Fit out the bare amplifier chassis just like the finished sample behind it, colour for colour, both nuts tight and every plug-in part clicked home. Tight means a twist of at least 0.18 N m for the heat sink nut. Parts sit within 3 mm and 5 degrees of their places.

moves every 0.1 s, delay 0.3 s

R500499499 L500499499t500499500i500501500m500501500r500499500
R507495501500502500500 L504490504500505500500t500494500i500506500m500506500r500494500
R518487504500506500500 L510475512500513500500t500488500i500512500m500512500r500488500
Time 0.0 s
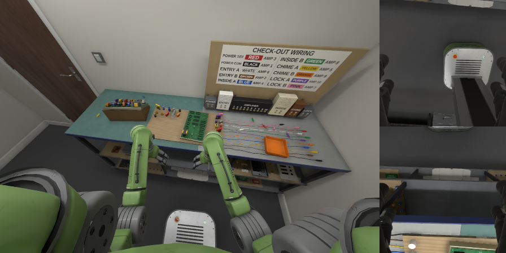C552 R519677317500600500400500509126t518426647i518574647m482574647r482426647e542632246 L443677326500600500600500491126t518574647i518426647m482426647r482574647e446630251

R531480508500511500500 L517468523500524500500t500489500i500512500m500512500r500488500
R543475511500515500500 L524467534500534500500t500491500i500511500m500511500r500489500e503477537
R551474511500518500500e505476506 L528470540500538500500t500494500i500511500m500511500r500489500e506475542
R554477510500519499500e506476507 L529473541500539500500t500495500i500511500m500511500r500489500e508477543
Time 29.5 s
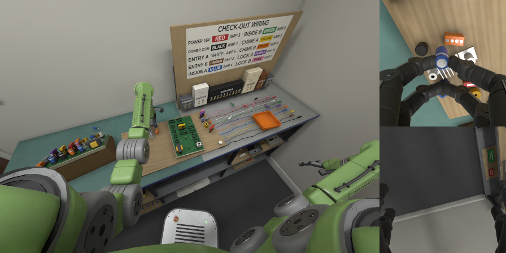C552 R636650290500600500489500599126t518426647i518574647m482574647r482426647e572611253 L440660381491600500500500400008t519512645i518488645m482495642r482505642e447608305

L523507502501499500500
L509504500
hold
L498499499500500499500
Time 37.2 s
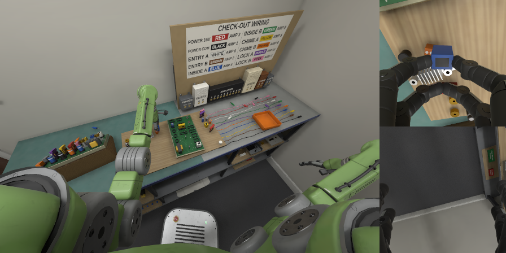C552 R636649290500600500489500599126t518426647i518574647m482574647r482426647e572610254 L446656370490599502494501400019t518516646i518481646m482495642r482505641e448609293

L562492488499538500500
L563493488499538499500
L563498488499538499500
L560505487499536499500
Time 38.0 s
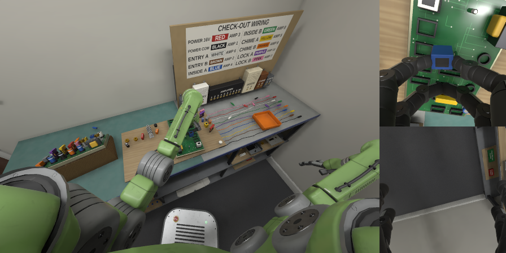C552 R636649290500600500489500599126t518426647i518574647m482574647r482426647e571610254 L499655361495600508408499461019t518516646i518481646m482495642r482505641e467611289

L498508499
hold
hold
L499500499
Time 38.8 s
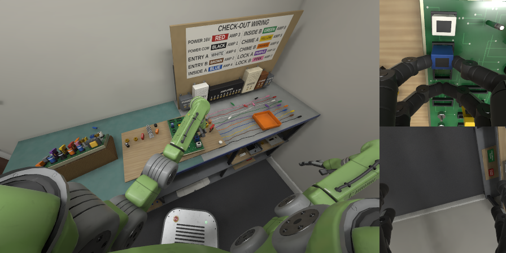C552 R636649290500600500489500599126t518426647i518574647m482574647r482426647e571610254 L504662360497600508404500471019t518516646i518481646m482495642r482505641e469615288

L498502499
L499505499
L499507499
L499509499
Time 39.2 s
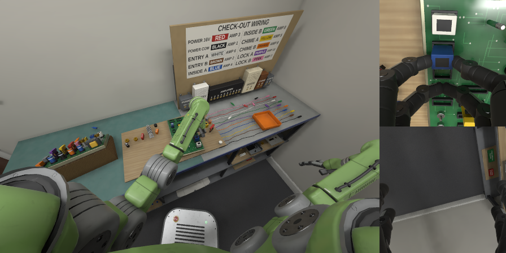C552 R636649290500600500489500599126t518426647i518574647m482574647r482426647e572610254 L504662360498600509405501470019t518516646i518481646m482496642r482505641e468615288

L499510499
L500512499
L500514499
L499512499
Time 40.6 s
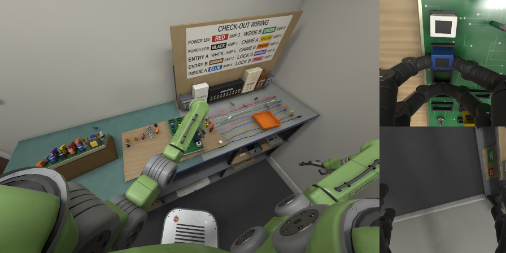C552 R636649290500600500489500599126t518426647i518574647m482574647r482426647e572610254 L504665360498600508405500470020t519518646i518481646m482495642r482506642e468616289

L499498498t500502500i500498500m500498500r500502500
L499492499501500500500t500509500i500491500m500485502r500514502
L497486499t500510500i500490500m500481503r500518503
L488485501500499500500t500507500i500493500m500482503r500517503
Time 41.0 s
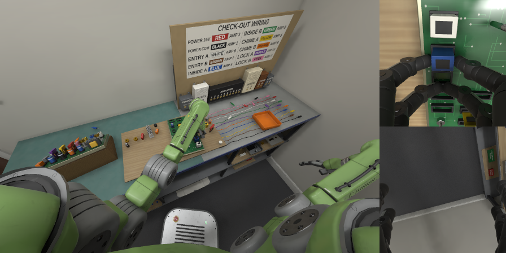C552 R636649290500600500489500599126t518426647i518574647m482574647r482426647e572610254 L504665360497600508405500470026t518520646i518479646m482493643r482508642e468616288

L475486504499498500500i500498500m500489502
L461489507498498499500m500494501r500506501
L450491510498497499500t500500501r500503501
L445493511498497500500
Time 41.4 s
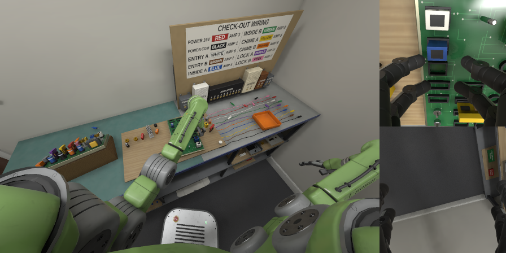C552 R635649290500600500489500599126t518426647i518574647m482574647r482426647e571610254 L498659361497600508405500469043t518529646i518470646m482474646r482526646e466614288

L445495511499497500500
L446500510499497500500
L446505510498497500500
Re500499501 L446510510498496500500e481506510
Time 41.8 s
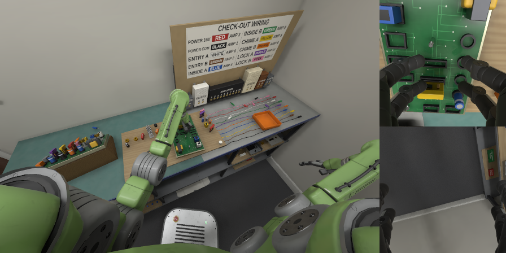C552 R636649290500600500489500599126t518426647i518574647m482574647r482426647e572610254 L476656366498600506406501465043t518529647i518471646m482471646r482529646e457613290

L446512510499496500500
L446512510499497500500
L446510510499497500500
L449510509499497500500
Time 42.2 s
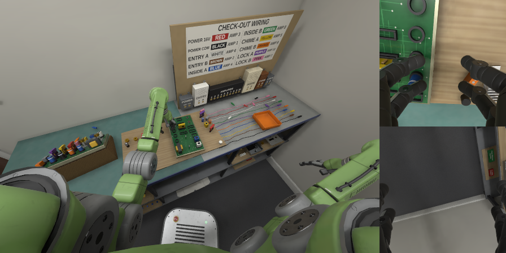C552 R636648290500600500489500599126t518426647i518574647m482574647r482426647e572609254 L453659371499600502408500460043t518529647i518471646m482471646r482529646e448613294

L454510508499497500500
L470510505
L486509502
L496505500
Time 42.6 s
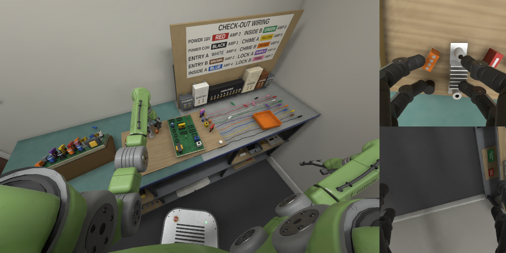C552 R636648290500600500489500599126t518426647i518574647m482574647r482426647e572609253 L431664375500600500410500456043t518529647i518471646m482471646r482529646e440613299

hold
hold
L500500499
Lt500496499i500502500m500502500r500497500
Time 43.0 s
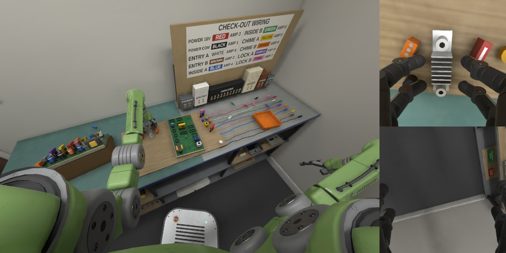C552 R636648290500600500489500599126t518426647i518574647m482574647r482426647e572609253 L427667376500600500410500456043t518529647i518471646m482471646r482529646e438614300

L500505500500500499500t500491499i500507500m500508500r500492500
L500509501t500488500i500511500m500511500r500488500
L500508500t500494500i500511500m500510500
L500505500t500494498i500509498m500509498r500490497
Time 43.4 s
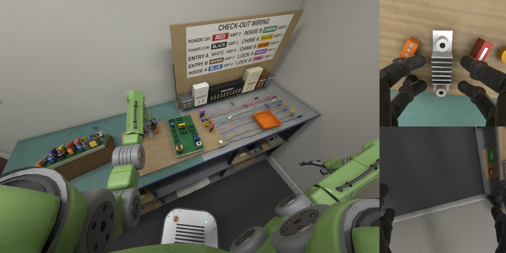C552 R636648290500600500489500599126t518426647i518574647m482574647r482426647e572609254 L427668376500600500410500456037t518526646i518473646m482473646r482527646e438614300

L500503499t500486494i500519492m500520492r500479491
Lt500476488i500531484m500532483r500467482
Lt500475488i500533483m500534482r500465481
hold
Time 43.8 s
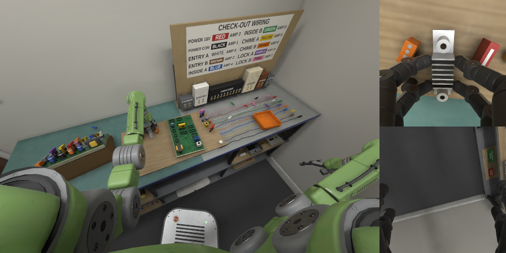C552 R636648290500600500489500599126t518426647i518574647m482574647r482426647e572609254 L427670377500600500410500456023t518519646i518481646m482481646r482520646e438615301

hold
L500499499
L500490499
L502480498
L512477494501501500500
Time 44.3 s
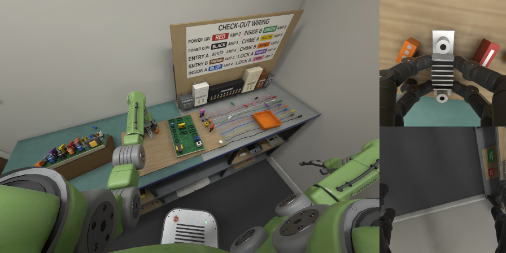C552 R636648290500600500489500599126t518426647i518574647m482574647r482426647e572609254 L427670377500600500410500456021t518518645i518481645m482481645r482518645e438615301

L525479488500502500500
L541483482500503500500
L553486478500503500500e521501482
L558488476499504500500e522501483
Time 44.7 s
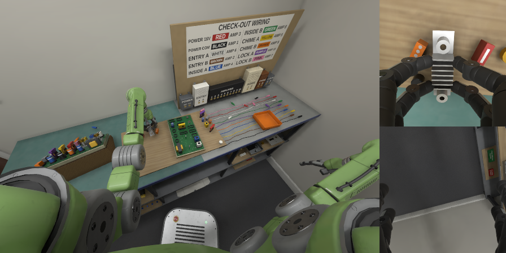C552 R636648290500600500489500599126t518426647i518574647m482574647r482426647e572609253 L433662374500600501410500457021t518518645i518481645m482481645r482518645e441612298

L559489476499504499500
L559489476499504499500
L558489475499504499500
L558489476499504499500
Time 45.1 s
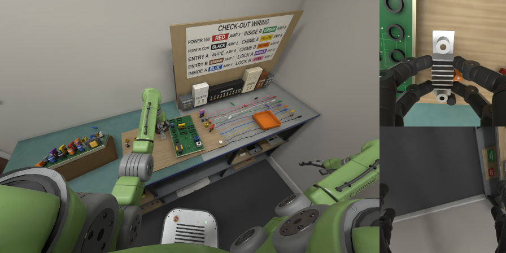C552 R636650290500600500489500599126t518426647i518574647m482574647r482426647e571610254 L457657364500600501408500462021t518518645i518481645m482481645r482518645e450614289

L556491476499504499500
L546499480499504500500
L533507486
L517506493499501499500
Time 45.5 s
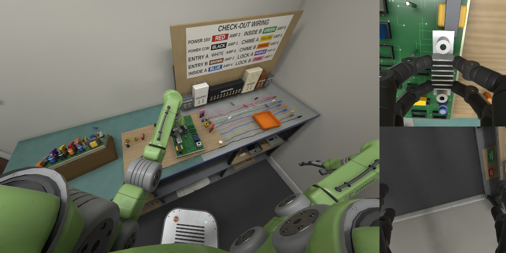C552 R636649290500600500489500599126t518426647i518574647m482574647r482426647e572610254 L482653354500600501405500468021t518518645i518481645m482481645r482518645e458610283

L504502497
hold
hold
hold
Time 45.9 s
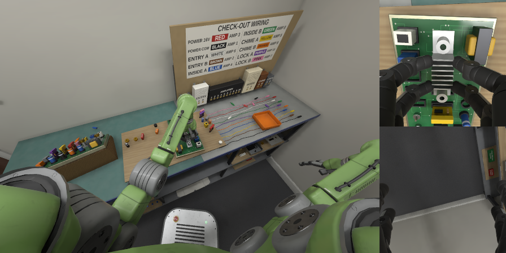C552 R635649290500600500489500599126t518426647i518574647m482574647r482426647e571610254 L491655350500600500405500470021t518518645i518481645m482481645r482518645e461611282

L500499499
hold
L498501499501501499500
L498502498
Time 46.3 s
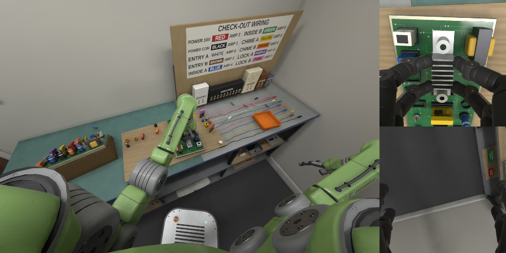C552 R636649290500600500489500599126t518426647i518574647m482574647r482426647e572610254 L492655350500600500405500470021t518518645i518481645m482481645r482518645e461611282

L498503498
L499504499
L499505499
L499505499e501506500
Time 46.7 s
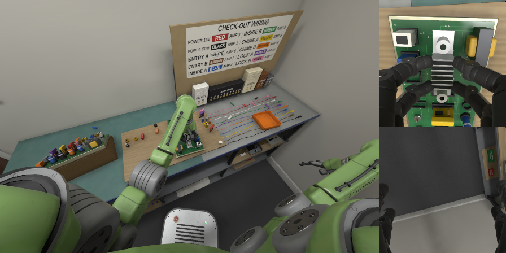C552 R636649290500600500489500599126t518426647i518574647m482574647r482426647e571610254 L491656350501600501404501471021t518518645i518481645m482481645r482518645e460612281

Re501500501 L499505499e501507501
L499504499
L499504499t501477489i499533483r499467483
L499505499
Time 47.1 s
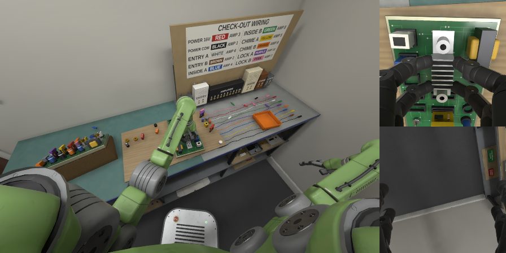C552 R636648290500600500489500599126t518426647i518574647m482574647r482426647e571609254 L491658350501600500404501471021t518518645i518481645m482481645r482518645e460613281

L499505499
L499505499
L499505499
L499504499
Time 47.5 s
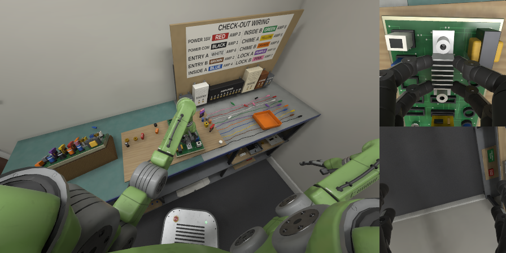C552 R636648290500600500489500599126t518426647i518574647m482574647r482426647e572609254 L491660350501600501404501471021t519518645i518481645m482481645r482518645e460614281

L499504499
L499505499
L500505499
L500504500
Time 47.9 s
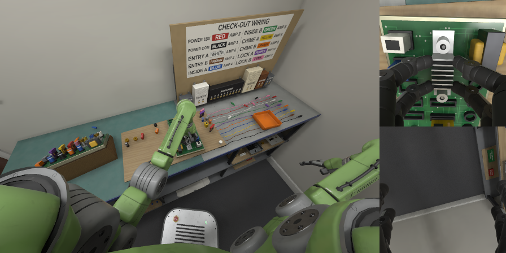C552 R636648290500600500489500599126t518426647i518574647m482574647r482426647e572609254 L491662350501600501404501471021t519518645i518481645m482481645r482518645e460616280

L499504499
L499504499
hold
hold
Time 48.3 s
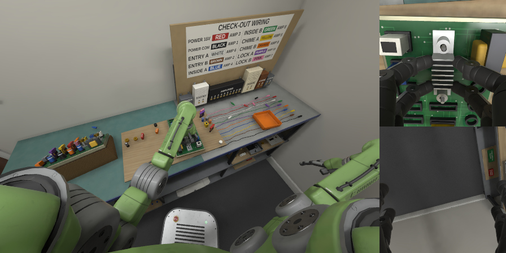C552 R636648290500600500489500599126t518426647i518574647m482574647r482426647e572609254 L491665350501600501404501471021t519518645i518481645m482481645r482518645e460617280

hold
L499501499t500482493i500525489m500526488r500474489
L500500499500500501500t500494498i500509497m500510497r500491497
Lt500501500i500499500m500499500r500501500
L499500499t500501500
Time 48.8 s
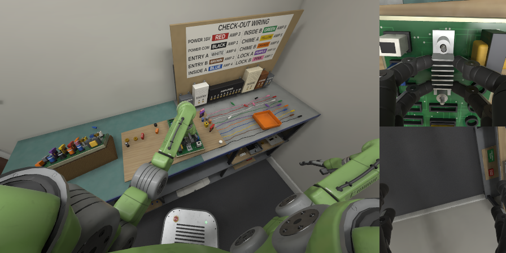C552 R636648290500600500489500599126t518426647i518574647m482574647r482426647e572609254 L491665350501600501404501471021t519518645i518481645m482481645r482519645e460617281

Lt500501500i500498500m500498500r500501500
L499498499t500501500i500498500m500498500r500501500
L499489499t500502500i500498500m500498500r500501500
L497480499500499500500
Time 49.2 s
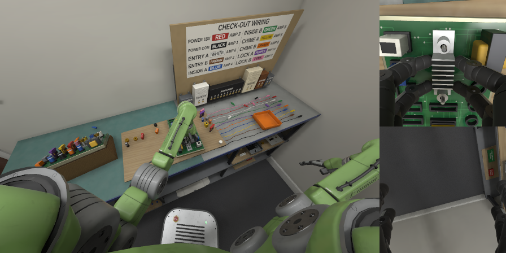C552 R636648290500600500489500599126t518426647i518574647m482574647r482426647e572609254 L491665350500600501404500471026t518521646i518479645m482479646r482521646e460617281

L486479499500493500500m500498500r500502500
L471484498500485500500t500502500i500498500
L455493498501476500500i500498501m500498501r500503501
L443500498501469501500t500502501i500498501
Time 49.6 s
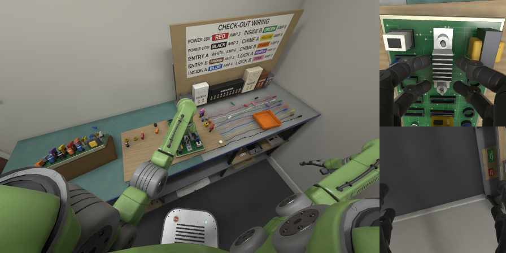C552 R636648290500600500489500599126t518426647i518574647m482574647r482426647e571609254 L489658350500600501406500467029t518523646i518477646m482477646r482522646e459613280

L439505498501466501500
L439507497501466501500m500499500r500501500
L439506497500466502500
L440504497500466502500
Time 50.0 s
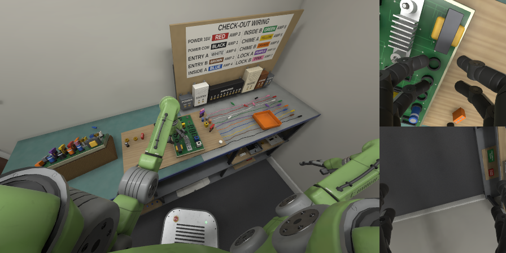C552 R636648290500600500489500599126t518426647i518574647m482574647r482426647e572609254 L467657350499600502429501430034t518525647i518475646m482475647r482525647e452612275

L441504496501465502500
L442503495500466502500
L442503496500466502500
L443503497500466503500
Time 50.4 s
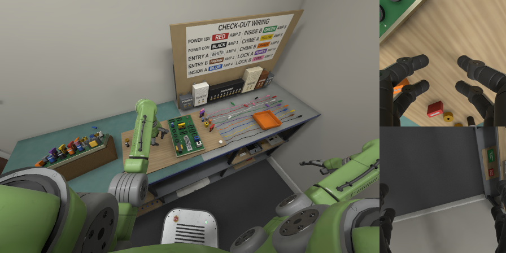C552 R636648290500600500489500599126t518426647i518574647m482574647r482426647e572609254 L440660349497600502474501403034t518525647i518475646m482475647r482525647e445612272

L444504496500466503500
L445504496500466502500
L447504497500467502500
L453505498499471502500
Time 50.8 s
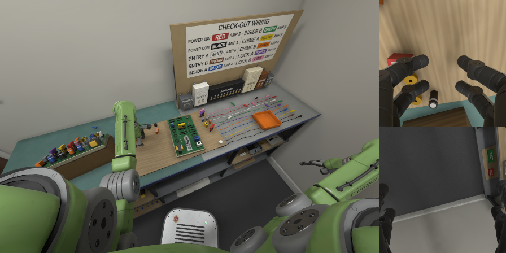C552 R636648290500600500489500599126t518426647i518574647m482574647r482426647e572609254 L415661347494600498526500403034t518525647i518475646m482474647r482525647e439610275

L470506498500481502500
L486505499500492501500
L496502499500498501500
hold
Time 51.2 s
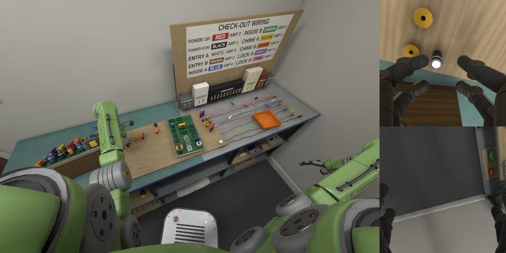C552 R636648290500600500489500599126t518426647i518574647m482574647r482426647e572609254 L396664346494600495563499422034t518525647i518475646m482474647r482525647e432608279

hold
L500500500
Lt500497500i500503500m500503500r500497500
L499505499t500491500i500508500m500508500r500492500
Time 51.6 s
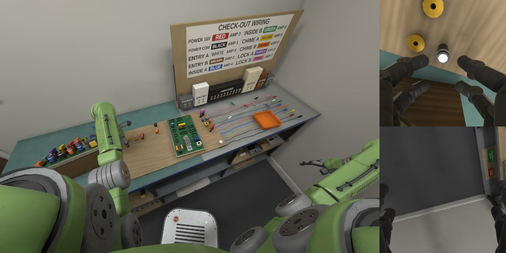C552 R636648290500600500489500599126t518426647i518574647m482574647r482426647e572609254 L395665346494600494564500424034t518525647i518475646m482474647r482525647e431609280

L499509498t500488500i500512500m500512500r500488500
L499509498t500489500i500512500m500512500r500488500
L500506499t500494500i500505500m500505500r500495500
L500503499500499500500t500498500m500502500r500498500
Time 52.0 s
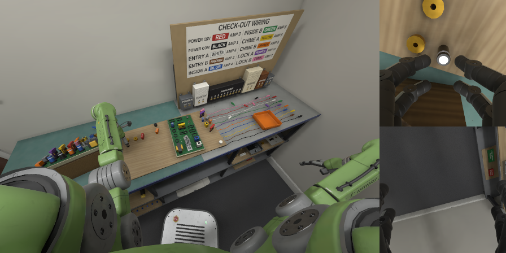C552 R636648290500600500489500599126t518426647i518574647m482574647r482426647e572609254 L395667346494600494564500423020t518517647i518481647m482481647r482519647e431610280

Lt500489495i500515493m500512494r500488494
Lt500481490i500527486m500524487r500476487
Lt500479489i500530484m500524486r500475486
Lt500481491i500528486m500517491r500483491
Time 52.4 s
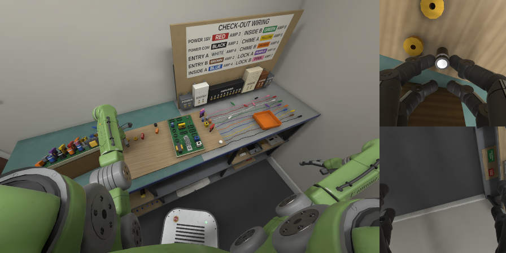C552 R636648290500600500489500599126t518426647i518574647m482574647r482426647e572609254 L395669346494600494565500424013t519514647i518484647m482489646r482511646e431610280

Lt500481491i500529485m500517491r500482491
Lt500481490i500530484m500518490r500482490
L501498500
L511492503500498500500i500529485
L524486507500496500500e508496502
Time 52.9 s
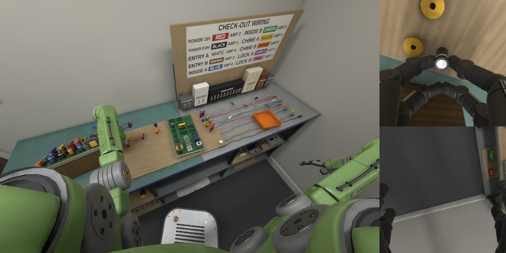C552 R636648290500600500489500599126t518426647i518574647m482574647r482426647e572609254 L395669346494600494565500424011t519512646i518485646m482495643r482505643e431610280

L538484512500495500500e512497504
L549485516500493500500e515498508
L554487517500492500500i500530484e516495510
L554490517500491500500e516493512
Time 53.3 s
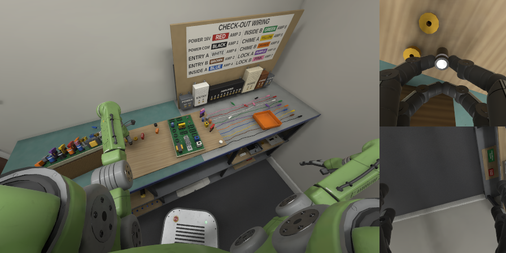C552 R636648290500600500489500599126t518426647i518574647m482574647r482426647e572609254 L405664350493600494569500427011t519512646i518485646m482495643r482505643e435609281

L554494518500491499500e516491514
L554497517500492499500
L553497517500492499500
L553496518501492499500
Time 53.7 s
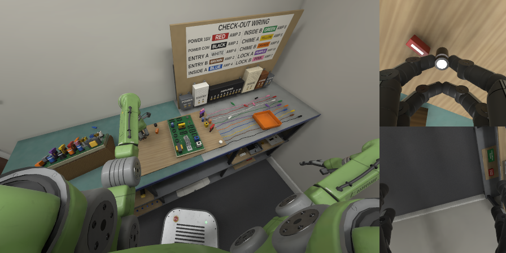C552 R636649290500600500489500599126t518426647i518574647m482574647r482426647e572609254 L429660357493600493578501437011t519512646i518485646m482495643r482505643e442607286

L553496518501492499500e519492520
L551496517500492499500e520495521
L542501513501493499500e517498517
L530506509501495499500e512500512
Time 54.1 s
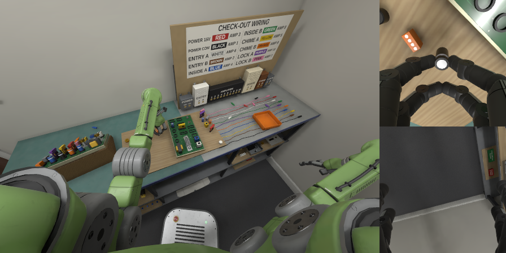C552 R636649290500600500489500599126t518426647i518574647m482574647r482426647e572609254 L453659365494600493585501447011t519512646i518485646m482495643r482505643e450602293

L514505504
hold
L499499499
hold
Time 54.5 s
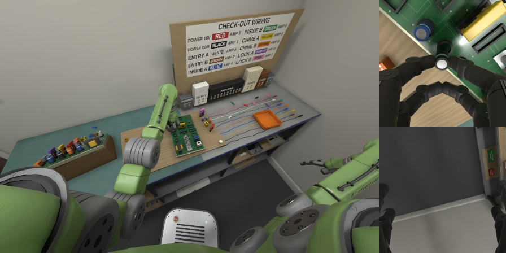C552 R636647290500600500489500599126t518426647i518574647m482574647r482426647e571608253 L467659370495600492589500454011t519512646i518485646m482495643r482505643e455600299

Lt500477488i500535480m500523486r500477486
L499500499501500500500t500474485i500539476m500527483r500473482
L499500498t500473484i500540474m500528481r500472481
L499501498501500500500
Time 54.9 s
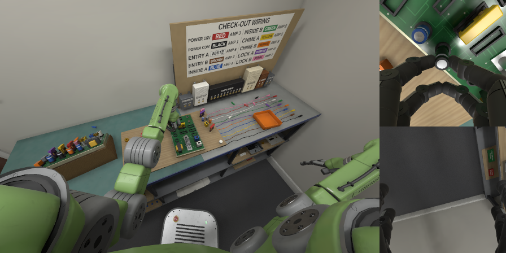C552 R636647290500600500489500599126t518426647i518574647m482574647r482426647e572608254 L467659370496600492589500454011t519512646i518485646m482495642r482505643e455600299

L499504498
L499506499
L499508499
L499508499
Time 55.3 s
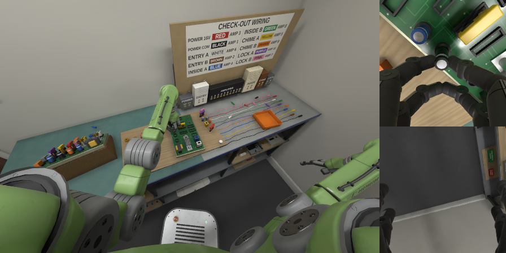C552 R636647290500600500489500599126t518426647i518574647m482574647r482426647e572608254 L467660370496600494589501454011t519512646i518485646m482495642r482505643e455601298

L499509499
L499511499
L498513499
L498514498
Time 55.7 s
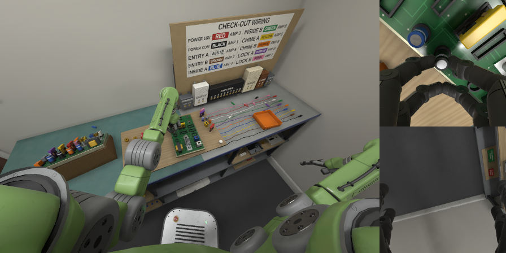C552 R636647290500600500489500599126t518426647i518574647m482574647r482426647e572608254 L467663370496600494589501454010t518512646i518485646m482495642r482505643e455603298

L498514498i500539477
hold
hold
L498502500498500500500t500486494i500522491m500515492r500485492
